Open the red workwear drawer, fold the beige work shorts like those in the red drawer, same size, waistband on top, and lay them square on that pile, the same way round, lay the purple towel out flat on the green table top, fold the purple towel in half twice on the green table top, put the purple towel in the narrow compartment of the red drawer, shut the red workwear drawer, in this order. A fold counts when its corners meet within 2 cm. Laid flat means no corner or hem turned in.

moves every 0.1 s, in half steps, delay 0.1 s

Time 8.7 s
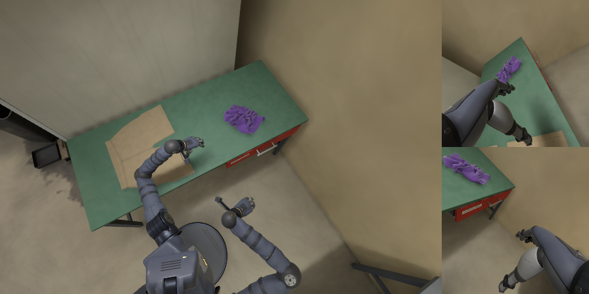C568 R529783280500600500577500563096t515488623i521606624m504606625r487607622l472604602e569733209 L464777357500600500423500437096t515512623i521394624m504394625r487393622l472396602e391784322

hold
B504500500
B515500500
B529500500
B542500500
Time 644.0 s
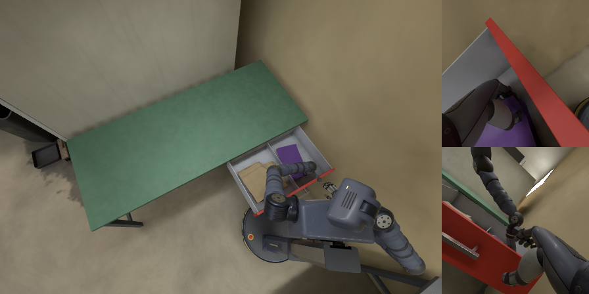C568 R680843312467575558463433564074t515502624i521591625m504592625r487592622l473590609e732775213 L668878353479597489414476455009t516462622i521439624m504437624r488438622l472436610e584798331

Lt500498499i500501500m500502500l500502500
Lt500500501l500502500
Lt500502500i500500501r500502499
Lt500502500m500501500
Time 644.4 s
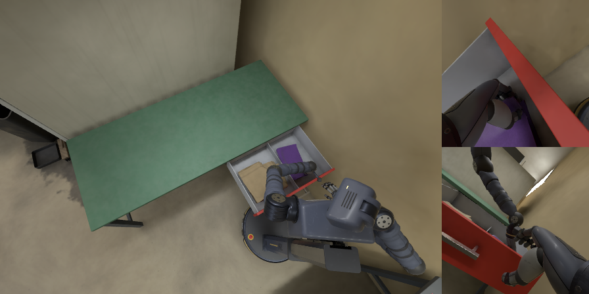C568 R680843312467575558463433564074t515502624i521591625m504592625r487592622l473590609e732775213 L668878353479597489414476455011t516464623i521438624m504437625r488440622l472439610e584798331

Lt500501500m500501500l500501500
Lt500501501r500501500
L502500501t500502501i500498500m500500501r500499500l500499500
L505498503501500498500t500503501m500499500r500497500l500497500
L508496505502500497500t499511501i500491500m500492500r500490500l501490500
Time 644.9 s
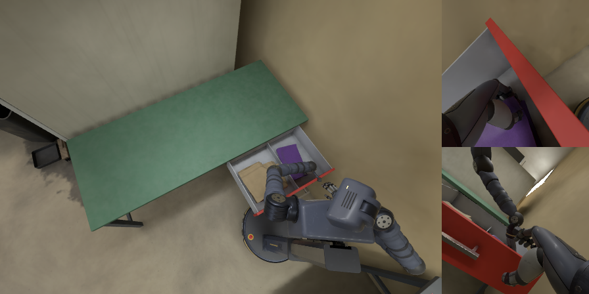C568 R680843312467575558463433564074t515502624i521591625m504592625r487592622l473590609e732775213 L669878353479597489414476455014t516467624i521437625m504437625r488441622l472439610e584798331

L508496505503500495500t499512501i500490500m500490500l500488500
L507496504502500494500i500493500m500493500r500490500l501491500e498496506
L507496504502500494500t500510500i500494500m500493500r500492500l500492500
L507494504503500495500t500509499i500495500m500495500r500492500l500493500
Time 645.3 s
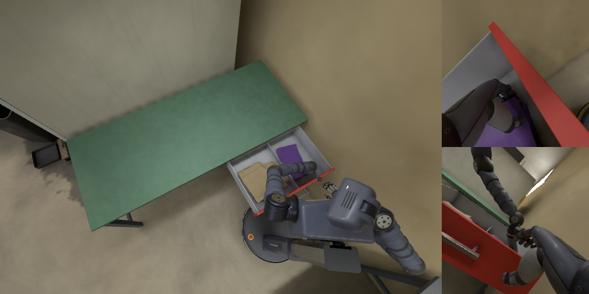C568 R680843312467575558463433564074t515502624i521591625m504592625r487592622l473590609e732775213 L671877354483598491413480454036t515478625i521428625m504428625r488429622l473427610e584797331

L507494504503500495500t500506500i500494500m500494500r500493500
L507492504503500495500t500504500i500495500m500495500r500494500l500494499
L504490505503500495500i500496500m500495500r500495500l501494500
L504486505503500495500t500506500i500493500m500493500r500493500l500492500
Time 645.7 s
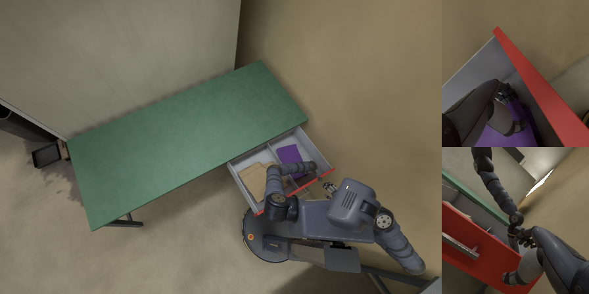C568 R680843312467575558463433564074t515502624i521591625m504592625r487592622l473590609e732775213 L672876355486599493413485454051t515486624i521421625m504421625r488420622l472419609e583797332

L501484506t500507500i500492500m500493500r500492500l500493500
L501480506500500496500t500506500
L500478507502500494500
L499476509
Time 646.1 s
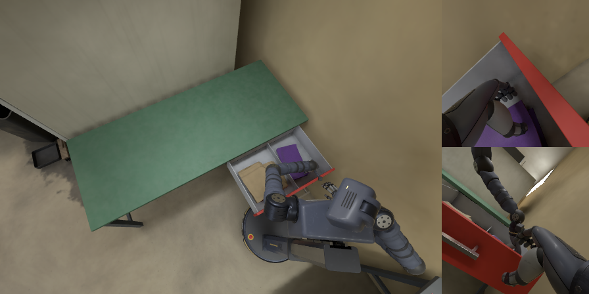C568 R680843312467575558463433564074t515502624i521591625m504592625r487592622l473590609e732775213 L673872356490599494412488454065t515493624i521413625m504413625r488412622l473411609e581797333

L499478509
L498482506
L498486503
L499490502
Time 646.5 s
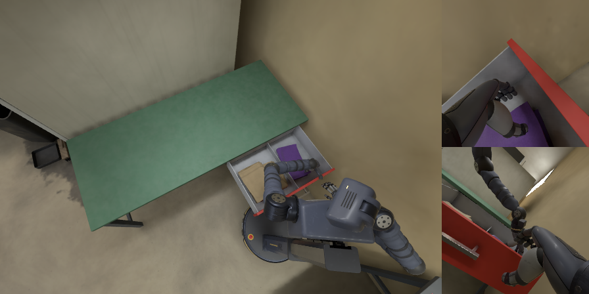C568 R680843312467575558463433564074t515502624i521591625m504592625r487592622l473590609e732775213 L672868358491599495412489454066t515494624i521412625m504413625r488412622l473411609e579796334

hold
hold
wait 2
L501500498501504503500t500499500r500501500l500500499
L502502497498508506500i500501500m500501500l500499500
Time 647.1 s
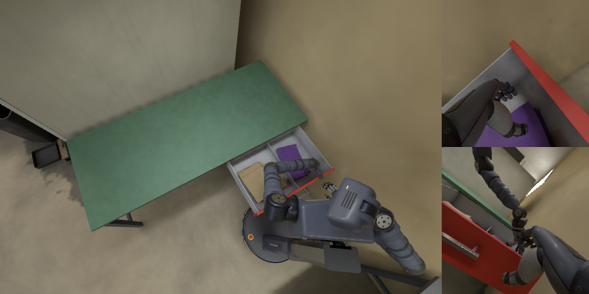C568 R680843312467575558463433564074t515502624i521591625m504592625r487592622l473590609e732775213 L672867358491599495412489454066t515494624i521412625m504413625r488412622l473411609e580795335

L503502495497510508500t500497500i500503500m500502500r500503500l500501500
L506504494496514509500t501494500
L506504494495516511500t500497500i500503500m500503500r500503500
L506506494494518513500t500496500i500503500l499499499
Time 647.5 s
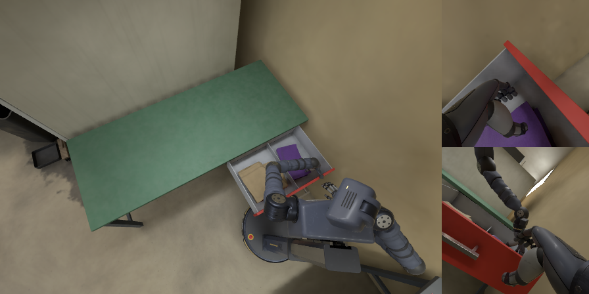C568 R680843312467575558463433564074t515502624i521591625m504592625r487592622l473590609e732775213 L673868357484598494409482462060t515489624i521415625m504415625r488414622l474416611e584793335

L505508492494518513500t500490500i500507500m500504500r500503500l499500499
L505508492496518514500t500498500i500502500m500501500l499499498
L504510493496518514500t500492499i500505500m500504500r500503500l499499498
L505510492497520512500t500503500i500499500m500502500l500504499
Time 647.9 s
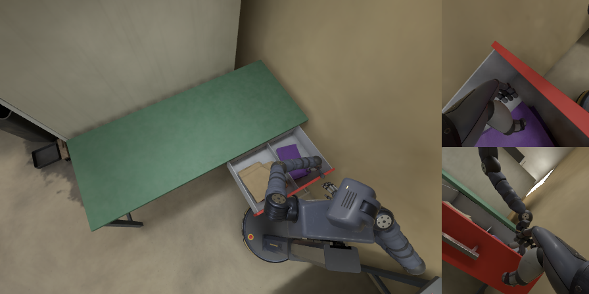C568 R680843312467575558463433564074t515502624i521591625m504592625r487592622l473590609e732775213 L674869355473596493407472476050t515484625i521420625m504418625r488418622l473418611e592791334

L504512491498518511500i500501500r500502500l499500499
L503510495500514507500i500499500
L502506497500508504500t500501500m500501500
hold
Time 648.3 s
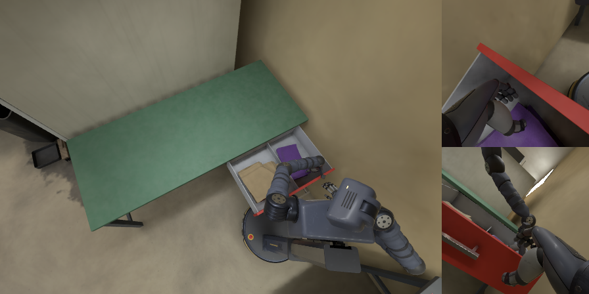C568 R680843312467575558463433564074t515502624i521591625m504592625r487592622l473590609e732775213 L674872354466594496407465487050t515486625i521421625m504420625r488420622l472418609e598790332

Lt500497500i500503500m500503500r500503500l500503500
L497500501500500500500t500494500m500501500
Lt500497500i500503500m500503500r500503500l500504500
L497500501t500497500i500502500m500502500r500504500l500504500
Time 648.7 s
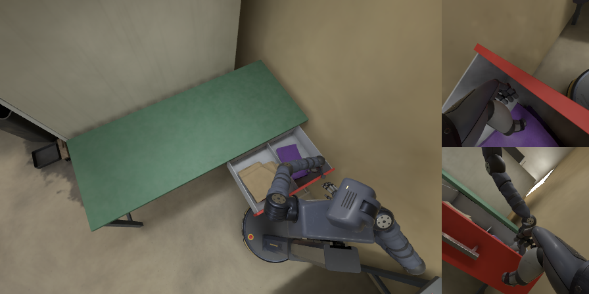C568 R680843312467575558463433564074t515502624i521591625m504592625r487592622l473590609e732775213 L674872354465594495407465488044t515482625i521423625m504422625r488422622l472421609e598790332

L497500498t500491498i500506499m500504499r500506500l500505500
L496500500t500496500i500505500m500505500
Lt500496500i500503500m500502500r500505500l501504500
L497500501t500501501i500502501m500502501l501504500
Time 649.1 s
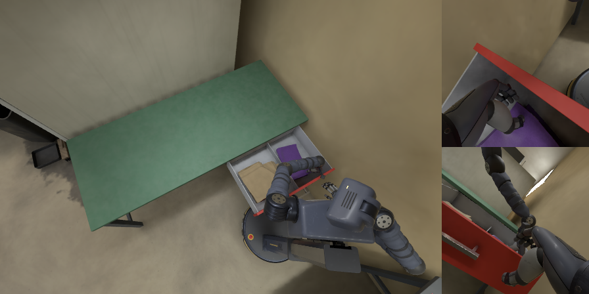C568 R680843312467575558463433564074t515502624i521591625m504592625r487592622l473590609e732775213 L674872354465594495407465488033t515476624i521428625m504427625r488428622l472426609e597790333

L496500500t500499500i500501500m500501500r500504500l500505500
Lt500491498i500505499m500504499r500504500l500504500
L496500500t500496500i500506500m500506500r500505500l500505500
Lt500497500r500504500
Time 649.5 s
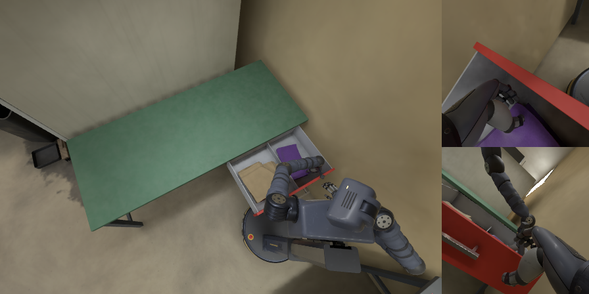C568 R680843312467575558463433564074t515502624i521591625m504592625r487592622l473590609e732775213 L673872354465594495407465488025t515471623i521432625m504430625r488433622l472432609e596790333

L498500499t500499501i500504500m500504500r500505500l500505500
L498500499t500497501i500506500m500505500
L496500500t500497500i500506500m500505500r500505500l500504500
Lt500495500i500505500m500505500l500504500
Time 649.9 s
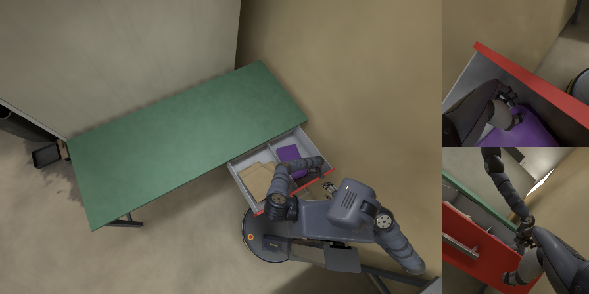C568 R680843312467575558463433564074t515502624i521591625m504592625r487592622l473590609e732775213 L672872354465594495407465488017t515469625i521439626m504436625r488439622l472437609e595790333

L497498501t500495500i500506500m500505500r500505500l500504500
L496498500t500496500i500506500m500505500r500505500l500505500
Lt500495500i500506500m500505500r500505500l500505500
Lt500495500i500506499m500506500r500506500l500505500
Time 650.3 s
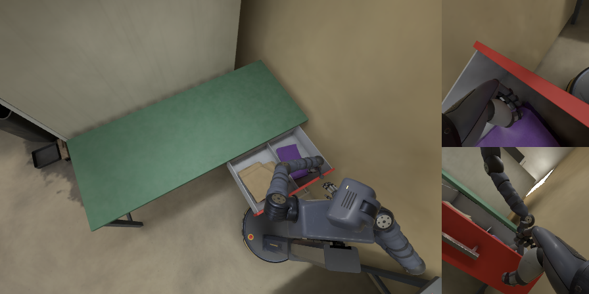C568 R680843312467575558463433564074t515502624i521591625m504592625r487592622l473590609e732775213 L672872353465594495407465488005t515464625i521446626m504443626r488445622l472443609e594790334

Lt500495500i500507499m500506500r500506500l500505500
Lt500493499m500506499r500506500l500505500
Lt500497499m500507499l500504500
Lt500489497i499506498m501504498
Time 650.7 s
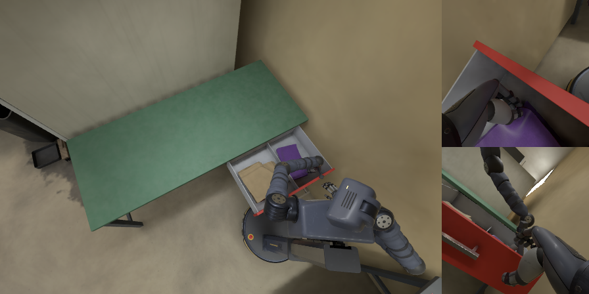C568 R680843312467575558463433564074t515502624i521591625m504592625r487592622l473590609e732775213 L672872353465594495407465488001t516463626i522448626m503447627r488452622l472449609e594790334

Lt501480493i498511496m501506497
Lt502472489i498515494m501507496
Lt502472489m501508496
hold
L498498499
L497494501501498498500
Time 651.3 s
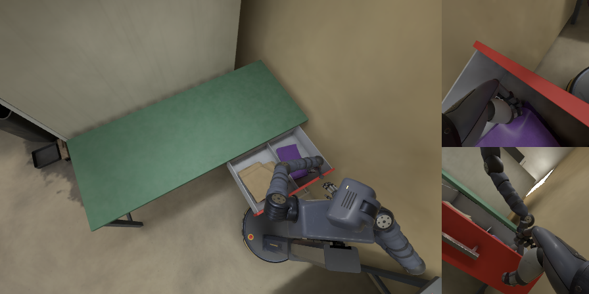C568 R680843312467575558463433564074t515502624i521591625m504592625r487592622l473590609e732775213 L672872353465594495407465488000t516462625i521448626m505448626r488453622l472451609e594790334

L496490502500494496500i499516493
L494484501500492493500e473496516
L490476501501490491500t501472488m500509495
L487472501502488489500i492514494
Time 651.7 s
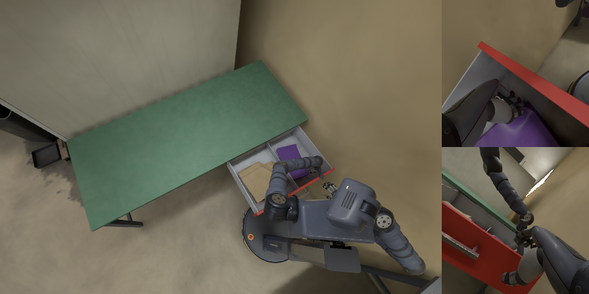C568 R680843312467575558463433564074t515502624i521591625m504592625r487592622l473590609e732775213 L671869354469595494407468484000t519462626i528449626m505446627r488453622l472451609e589790337

L487472501502486489500
L488472500502486489500
L487472499502488489500
L485472497504488491500
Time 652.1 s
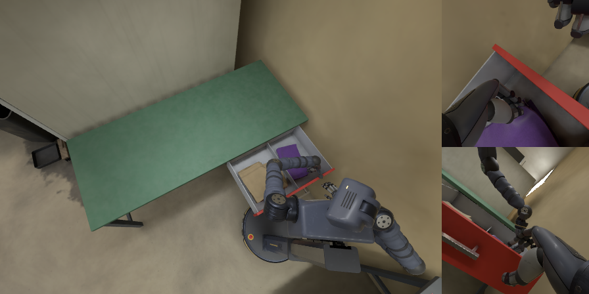C568 R680843312467575558463433564074t515502624i521591625m504592625r487592622l473590609e732775213 L669863354477597494406476474000t518462626i527448626m505447627r488453622l472451609e579790339

L484472499504488491500
L485474497503488492500
L483474496503488492500
L483474496502490489500
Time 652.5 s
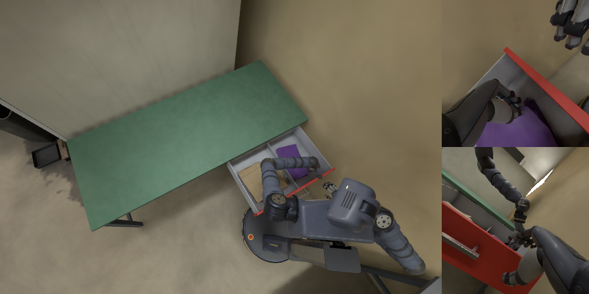C568 R680843312467575558463433564074t515502624i521591625m504592625r487592622l473590609e732775213 L665857353484599495408483465000t518462626i527448626m505447627r488453622l472451609e571791340

L482474495502490489500
L482476495503490492500
L484480495502490494500
L488484497502492494500
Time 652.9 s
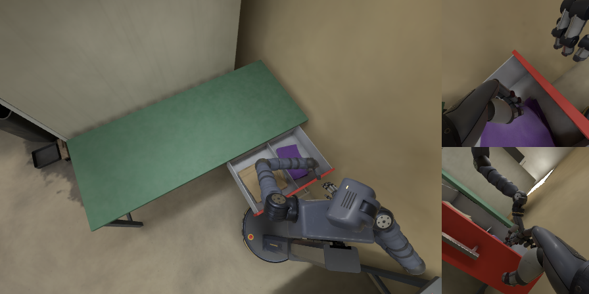C568 R680843312467575558463433564074t515502624i521591625m504592625r487592622l473590609e732775213 L662852352492600496410491458000t518462626i527448626m505447627r488453622l472451609e564792339

L492490497502494497500
L494494498
hold
hold
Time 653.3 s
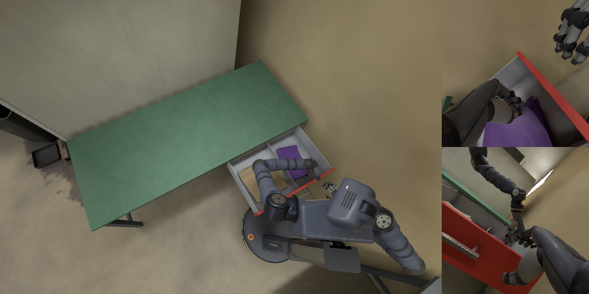C568 R680843312467575558463433564074t515502624i521591625m504592625r487592622l473590609e732775213 L660850352494600496411493454000t518462626i527448626m505447627r488453622l472451609e561793338

hold
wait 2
L500494500501498498500
L496488502502496497500e492494505
L491480503503494495500
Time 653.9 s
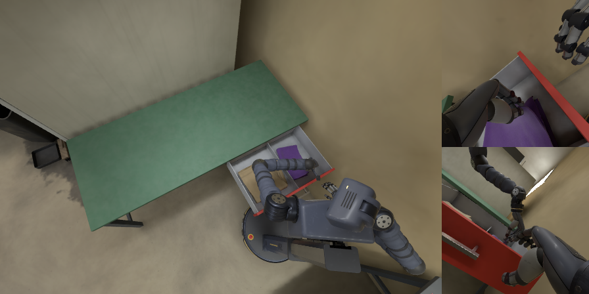C568 R680843312467575558463433564074t515502624i521591625m504592625r487592622l473590609e732775213 L660849352495600497412494453000t518462626i527448626m505447627r488453622l472451609e560792339

L488470504503492495500
L486458507504490493500
L482450510507486490500
L483446508508484488500
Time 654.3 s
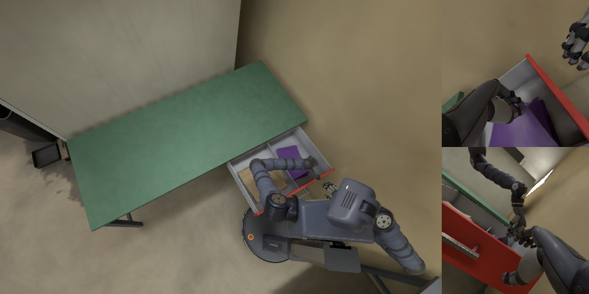C568 R680843312467575558463433564074t515502624i521591625m504592625r487592622l473590609e732775213 L657840354501600501416501446000t518462626i527448626m505447627r488453622l472451609e555791339

L483446508507484490500
L486444507507486490500
L487444508507486490500
L490444508507486490500
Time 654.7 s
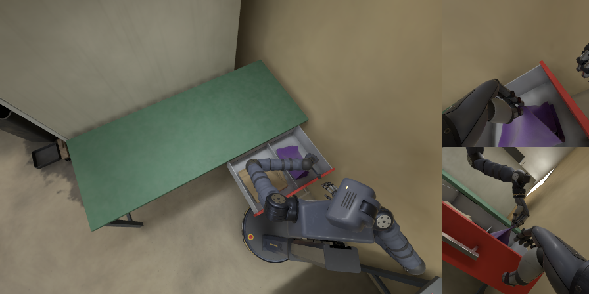C568 R680843312467575558463433564074t515502624i521591625m504592625r487592622l473590609e732775213 L654828356509599506423511437000t518462625i527448626m505446627r488453622l472451609e550791338

L491444506508488491500e490490505
L493442507508488491500e493486507
L493442507507488493500
L493444507509490494500
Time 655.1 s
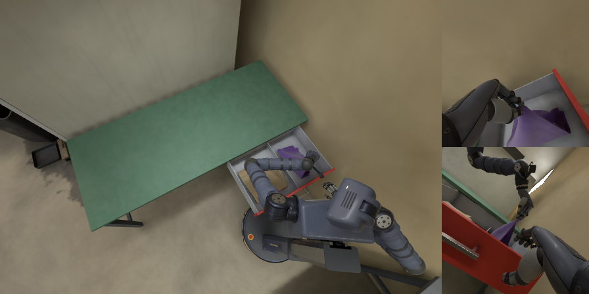C568 R680843312467575558463433564074t515502624i521591625m504592625r487592622l473590609e732775213 L653816358514598513430519431000t517462625i527448626m505446627r488453622l472451609e549789339

L494444506510490492500
L494442506510490492500
L494442506509490494500
L494442506507490493500
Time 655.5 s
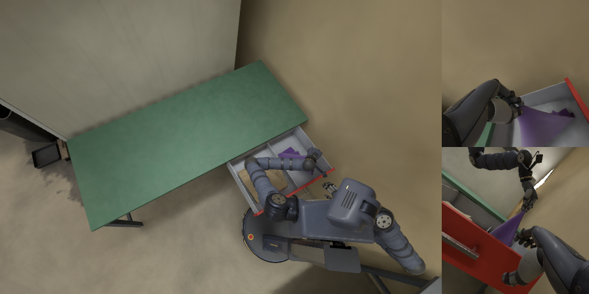C568 R680843312467575558463433564074t515502624i521591625m504592625r487592622l473590609e732775213 L652804359518596521436528428000t517461625i527448626m505446627r488453622l472451609e549787340

L495442504508490491500e508484513
L497442505510490492500
L497442505509490494500
L497442505509488494500
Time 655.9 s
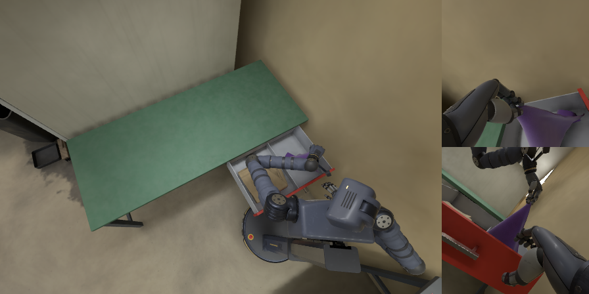C568 R680843312467575558463433564074t515502624i521591625m504592625r487592622l473590609e732775213 L651791361522593528444536426000t517461625i527448626m505446627r488453622l472451609e552784343

L498446503509490494500
L499454502507492493500
L499462502506494494500
L499474502504494498500
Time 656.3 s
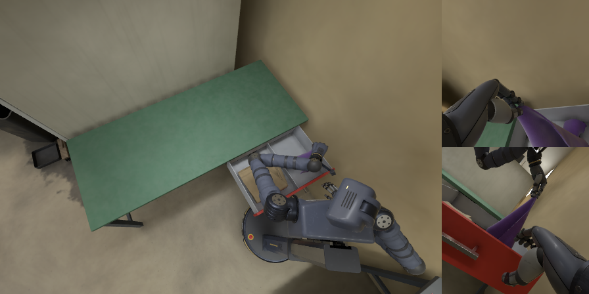C568 R680843312467575558463433564074t515502624i521591625m504592625r487592622l473590609e732775213 L651781362525591535450542424000t517461625i527448626m505446627r488453622l472451609e555782345

L502484501
L500492500501498498500
L500498500e496494502
hold
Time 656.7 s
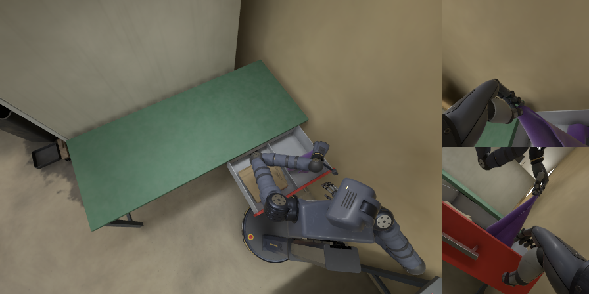C568 R680843312467575558463433564074t515502624i521591625m504592625r487592622l473590609e732775213 L651779362525590536452544424000t517461625i527448626m505446627r488453622l472451609e556781346

hold
hold
hold
hold
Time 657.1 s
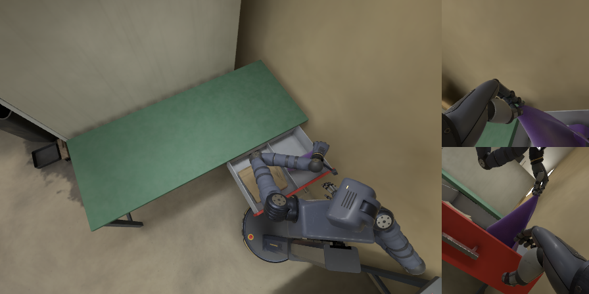C568 R680843312467575558463433564074t515502624i521591625m504592625r487592622l473590609e732775213 L651779362525590536452544424000t517461625i527448626m505446627r488453622l472451609e556780346

hold
hold
hold
hold
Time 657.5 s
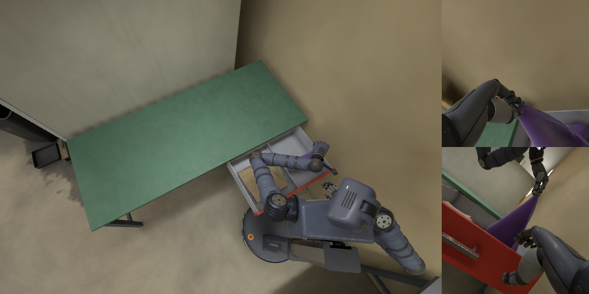C568 R680843312467575558463433564074t515502624i521591625m504592625r487592622l473590609e732775213 L651779362525590536452544424000t517461625i527448626m505446627r488453622l472451609e556781346

hold
hold
hold
hold
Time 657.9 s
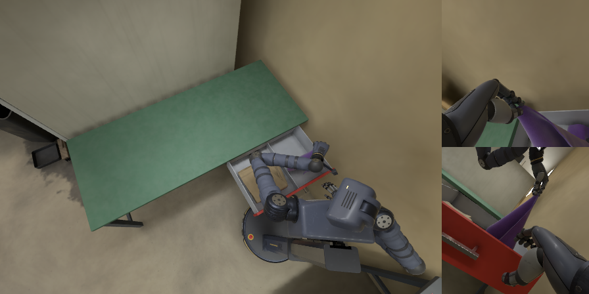C568 R680843312467575558463433564074t515502624i521591625m504592625r487592622l473590609e732775213 L651779362525590536452544424000t517461625i527448626m505446627r488453622l472451609e556781346

hold
hold
R500498500 L500498500
R500492500e503492502 L500490500e500492500
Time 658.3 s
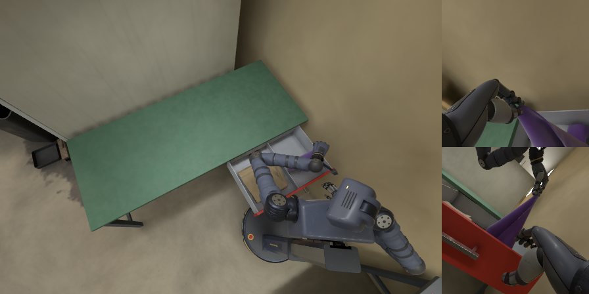C568 R680843312467575558463433564074t515502624i521591625m504592625r487592622l473590609e732775213 L651779362525590536452544424000t517461625i527448626m505446627r488453622l472451609e556780346

R500482500e503482502 L500480500e500482500
R498472499e502472501 L498470499e500470500
R498462499e500464500 L498462499e500462500
R500454500e501456498 L498454499e502456501
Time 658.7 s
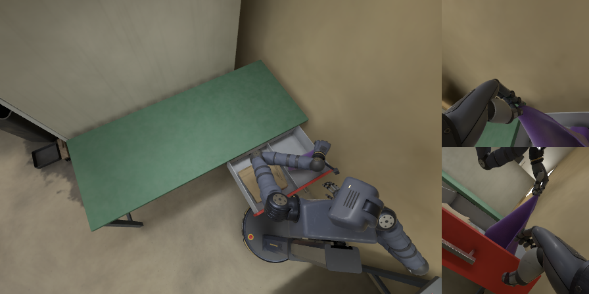C568 R680837312467575558463433564074t515502624i521591625m504592625r487592622l473590609e733769213 L651773362525590536452544424000t517461625i527448626m505446627r488453622l472451609e556775346

R500448500e501452498 L500450500e503454502
R500450500e501454498 L500450500e503454502
R500456500e500458500 L500456500e502458501
R500458500e500460500 L500458500e500460500
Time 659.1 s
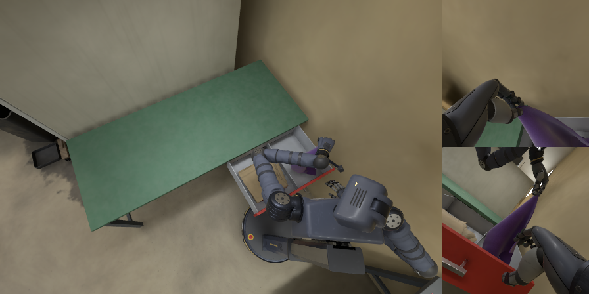C568 R680827312467575558463433565074t515502624i521591625m504592625r487592622l473590609e733759213 L651762362525590536452544424000t517461625i527448626m505446627r488453622l472451609e557765347

R500460500e499462502 L500462500e498460499
R500460500e499460502 L498460499e498458499
R500458500e500458500 L498458499e500458500
R500458500e500460500 L500458500e500460500
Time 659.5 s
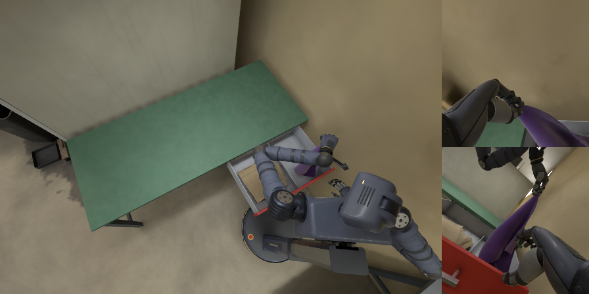C568 R680818312467575558463433564074t515502624i521591625m504592625r487592622l473590609e733750213 L651753362525590536452544424000t517461625i527448626m505446627r488453622l472451609e556756346

R500458500e500460500 L500458500e502460501
R500460500e500462500 L500460500e500460500
R500462500e499462502 L500462500e500460500
R500462500e499462502 L500460500e500460500
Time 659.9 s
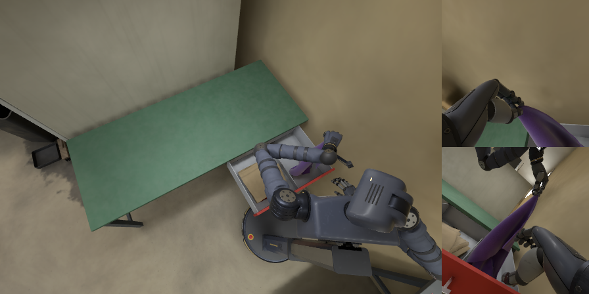C568 R680809312467575558463433564074t515502624i521591625m504592625r487592622l473590609e733742213 L651745362525590536452544424000t517461625i527448626m505446627r488453622l472451609e557748347

R500460500e500460500 L498458499e500460500
R500462500e499462502 L498462499e498462499
R498460499e500460500 L500460500e498460499
R498458499e500460500 L500458500e500458500
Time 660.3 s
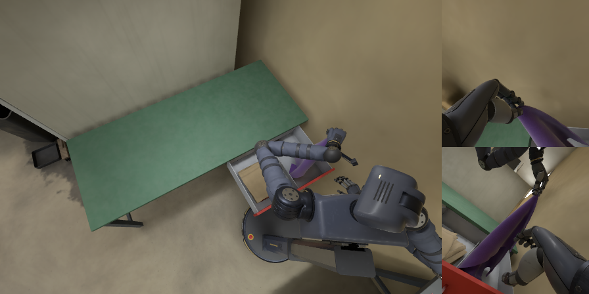C568 R680800312467575558463433564074t515502624i521591625m504592625r487592622l473590609e733733213 L651736362525590536452544424000t517461625i527448626m505446627r488453622l472451609e556739346

R500458500e500460500 L501456498e502458501
R500460500e500460500 L499460497e500460500
R500462500e499462502 L500462500e498460499
R500468500e498464503 L499466502e495462497
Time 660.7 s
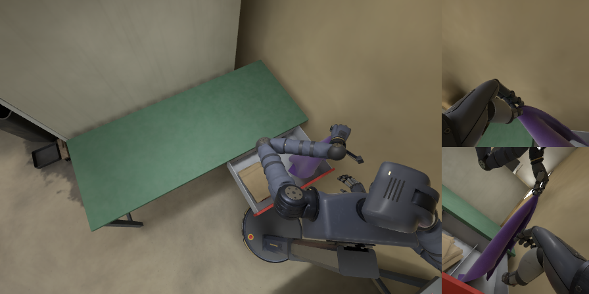C568 R680792312467575558463433565074t515502624i521591625m504592625r487592622l473590609e733724213 L651728362525590536452544424000t517461625i527448626m505446627r488453622l472451609e557730346

R500476500e498472503 L500474500e495470497
R498486499e499484502 L498486499e497484498
Re500494500
hold
